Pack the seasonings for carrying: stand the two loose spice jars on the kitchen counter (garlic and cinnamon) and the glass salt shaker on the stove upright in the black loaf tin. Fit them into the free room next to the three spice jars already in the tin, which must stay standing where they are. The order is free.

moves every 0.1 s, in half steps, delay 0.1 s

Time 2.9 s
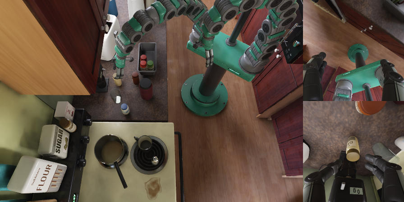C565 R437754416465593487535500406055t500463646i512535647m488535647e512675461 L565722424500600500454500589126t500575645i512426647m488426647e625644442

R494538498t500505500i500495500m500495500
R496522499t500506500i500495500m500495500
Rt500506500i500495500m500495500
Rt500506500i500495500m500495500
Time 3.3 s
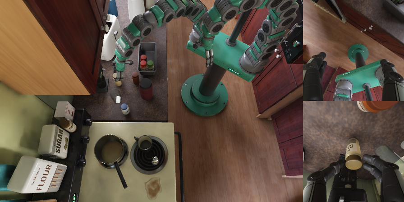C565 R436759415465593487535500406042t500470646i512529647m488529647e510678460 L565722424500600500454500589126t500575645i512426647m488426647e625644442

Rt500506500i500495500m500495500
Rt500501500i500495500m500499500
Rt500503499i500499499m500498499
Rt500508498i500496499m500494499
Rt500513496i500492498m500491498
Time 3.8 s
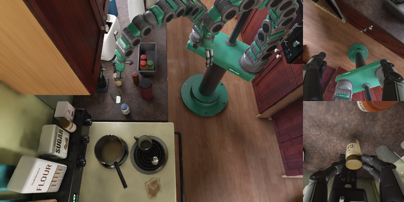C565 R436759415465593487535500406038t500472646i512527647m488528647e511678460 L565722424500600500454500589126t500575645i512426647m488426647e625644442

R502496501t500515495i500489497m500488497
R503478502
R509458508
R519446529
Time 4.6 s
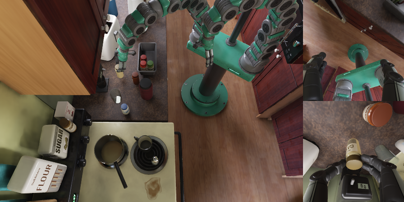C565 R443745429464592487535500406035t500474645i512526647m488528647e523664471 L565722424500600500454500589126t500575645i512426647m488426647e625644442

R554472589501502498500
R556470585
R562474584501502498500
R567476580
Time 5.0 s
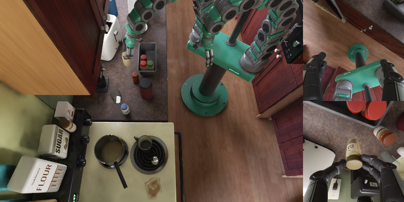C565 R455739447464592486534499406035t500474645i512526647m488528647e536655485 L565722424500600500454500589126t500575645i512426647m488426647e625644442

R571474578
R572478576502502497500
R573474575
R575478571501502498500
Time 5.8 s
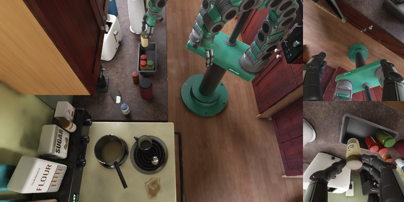C565 R484731477464592487533500405035t500474645i512526647m488528647e566645507 L565722424500600500454500589126t500575645i512426647m488426647e625644442

R506498506501502498500e503498502
hold
hold
R500520500499502497500
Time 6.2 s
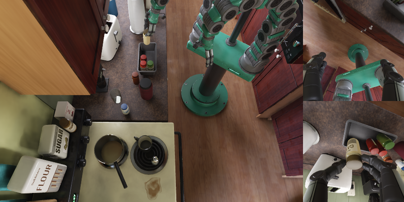C565 R486730478464593488532500405035t500474645i512526647m488528647e567645508 L565722424500600500454500589126t500575645i512426647m488426647e625644442

R500542500501504496500
R500564500499504497500
R500574500
R500572500
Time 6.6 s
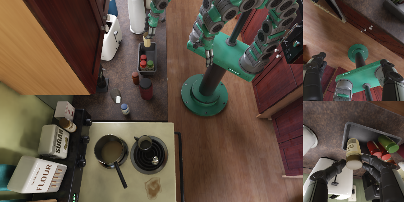C565 R486739478466593489530499405035t500474645i512526647m488528647e563648506 L565722424500600500454500589126t500575645i512426647m488426647e625644442

R500564500
R502554501
R500542500
R502534501
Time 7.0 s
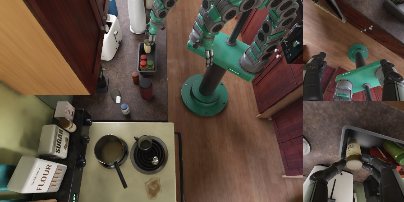C565 R486754478466593488530499404035t500474645i512526647m488528647e558654505 L565722424500600500454500589126t500575645i512426647m488426647e625644442

R500524500t500510497i500492498m500490498
R500512500t500503499i500497499m500497499
Rt500499500i500501500m500501500
Rt500499500m500502500
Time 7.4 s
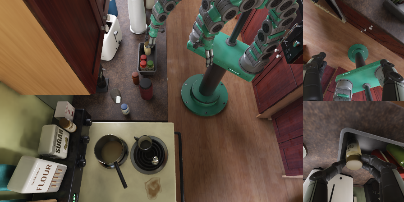C565 R486758478466593488530499404036t500474645i512526646m488528647e556655504 L565722424500600500454500589126t500575645i512426647m488426647e625644442

Rt500499500i500502500m500502500
Rt500498500i500503500m500502500
Rt500494500i500506500m500505500
Ri500504500m500503500
Rm500501500
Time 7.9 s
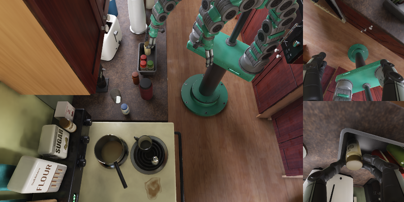C565 R486759478466593488530499404046t500469646i512531647m488532647e556655504 L565722424500600500454500589126t500575645i512426647m488426647e625644442

hold
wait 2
R500480500 L492504480498502503500t500494500i500506500m500506500
R498458499 L481508456496502509500t500489500i500511500m500511500
R491448499500496500500 L472514433493502514500t500489500i500512500m500512500
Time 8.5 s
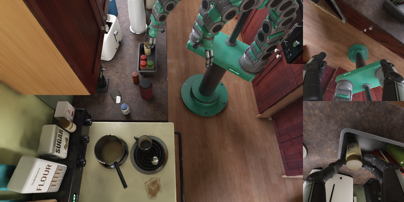C565 R486756478466593488530499404049t500466645i512532647m488533647e558653505 L564723421498600499455500589124t500571646i512430647m488430647e624645440

R482450498500490500500 L464518416491504518500t500490500i500511500m500511500
R476456496500480500500e482486524 L459520406489506519500t500493500i500511500m500511500
R472464496500470500500e470490535 L460520401489506519500t500494500i500511500m500511500
R469474496500464500500 L460522401488504521500t500495500i500511500m500511500
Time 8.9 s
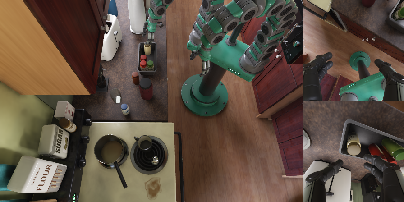C565 R482746478467593486537499407049t500466645i512532647m488533647e557650508 L557726405488599494457500590100t500560646i512443647m488443647e623647432

R464476496500464500500 L459522403488504521500t500494500i500511500m500511500
R460474495500464500500 L459522403488504521500t500493500i500511500m500511500
R462476496500464500500 L457522402488506521500t500491500i500511500m500511500
R462474496501464503500 L460522401487506520500t500491500i500505500m500505500
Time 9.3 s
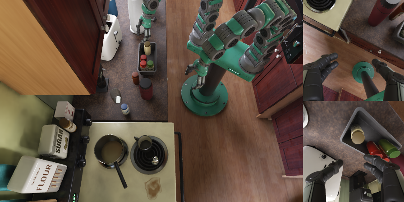C565 R474740477474594477563498423049t500466645i512532647m488533647e543650520 L546731381471595487461500592076t500551646i512458647m488458647e621653417

R462478496502464501500 L460522401488504521500t500491500i500505500m500505500
R463478497500466500500 L457522402488504521500t500491500i500504500m500504500
R467482495500472500500 L459522403488504521500t500491500
R481488497499484502500 L457520402487504523500t500497499i500504499m500504499
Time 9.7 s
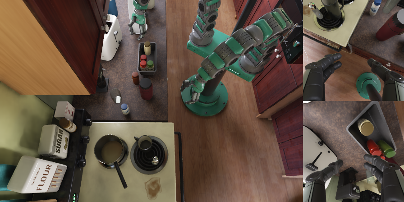C565 R466735476480593470581499442049t500466645i512532647m488533647e533652525 L537735359458589482464502593059t500540646i512464647m488464647e619661404

L459524403488506521500t500488497i500511498m500511498
L457526402487506520500t500497500i500502500m500502500
L459522403488504521500t500500501i500497501m500497501
R500500500 L457524402488504521500i500495501m500495501
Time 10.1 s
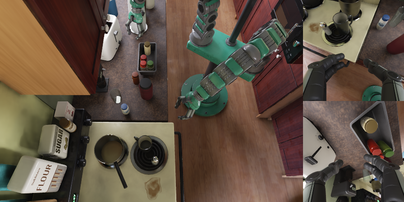C565 R465734475481593469584499446049t500466645i512532647m488533647e532653526 L528739338444580477468505595045t500533645i512470646m488470646e615672390

L456524404488504521500t500502500
L457524402488504521500e468586455
L460526401488504521500e459590456
L460526404487504520500e459580453
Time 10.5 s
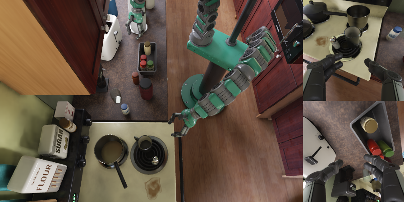C565 R465734475481593469584499445049t500466645i512532647m488533647e532653526 L519743320434571475470506595052t500535646i512467647m488467647e610685381

R500500500 L461522407487502520500e463572447
L462524412489502519500e468572443
L463520415489504519500e472576438
L467520427492504516500e479574441
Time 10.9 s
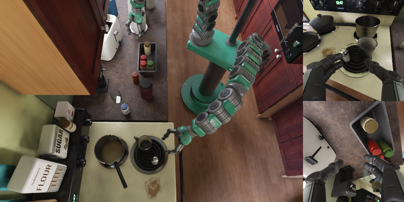C565 R465734475481593469584499445049t500466645i512532647m488533647e532653526 L511747299424559472472510595052t500535645i512466647m488466647e601702370

R500500500 L474514442493502514500e483568453
L482512466496502509500
hold
hold
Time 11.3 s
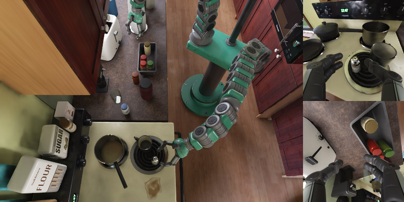C565 R465734475481593469584499445049t500466645i512532647m488533647e532653526 L505750287419551471473512596052t500535645i512466647m488466647e597716360

L500500500499500502500
hold
hold
L494508501
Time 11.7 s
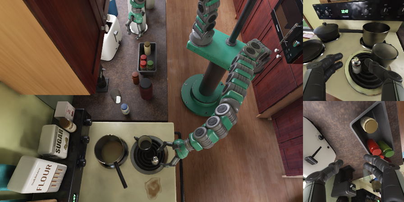C565 R465734475481593469584499445049t500466645i512532647m488533647e532653526 L505750286419550471473512596052t500535645i512466647m488466647e597717360

L487520501
L481532499
L477542499499502502500
L479542498
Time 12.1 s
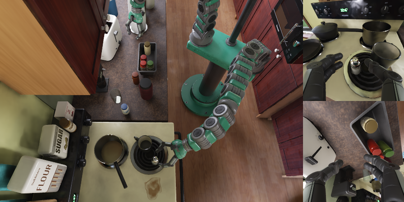C565 R465734475481593469584499445049t500466645i512532647m488533647e532653526 L503754287418550471473512596052t500535645i512466647m488466647e595720359

L482536498t500499500i500501500m500501500
L485528497500500500500t500495500i500505500m500505500
L487528498
L491522499t500495500i500505500m500505500
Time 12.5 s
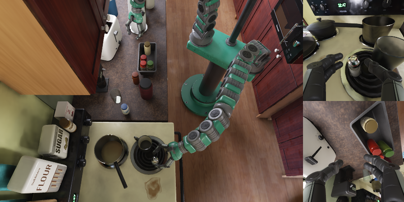C565 R465734475481593469584499445049t500466645i512532647m488533647e532653526 L499762286418549471474512596049t500534646i512468647m488468647e592728358

Lt500495500i500506500m500506500
Lt500495500i500505500m500505500
Lt500495500i500505500m500505500
Lt500495500i500506500m500506500
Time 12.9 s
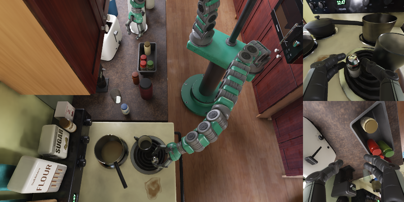C565 R465734475481593469584499445049t500466645i512532647m488533647e532653526 L498764286418550471474512596035t500527646i512475647m488475647e591731358

Lt500495500i500506500m500506500
Lt500499500i500501500m500501500
Lt500494498i500504498m500504498
L500496500t500489496i500508497m500507497
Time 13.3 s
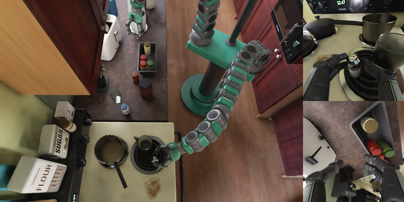C565 R465734475481593469584499445049t500466645i512532647m488533647e532653526 L498764286418550471474512596030t500525646i512477647m488478647e591731358

L502490501t500486495i500510496m500510496
L503476502
L508462506i500510497m500510497
L511456509
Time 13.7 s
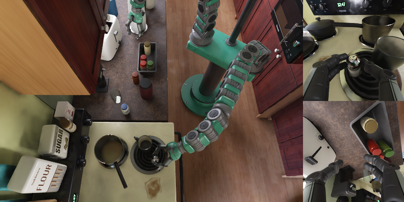C565 R465734475481593469584499445049t500466645i512532647m488533647e532653526 L498761286418550471474512596028t500524645i512479646m488479646e592729358

L511458509
L506466506
L503484502
hold
